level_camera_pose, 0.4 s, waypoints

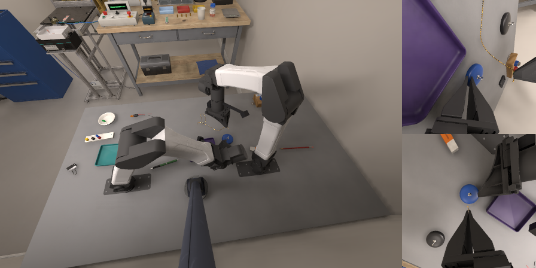R 123 540 367, 11 97 -21, -56 -12 -82, 2. L 115 611 313, 39 68 62, 53 -72 46, 7. Camera 629, 0 86 51, 100 0 0
R531635342511597479444488418002 L529653328539568562553428546007

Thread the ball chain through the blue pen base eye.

R532635340512597477439489421001
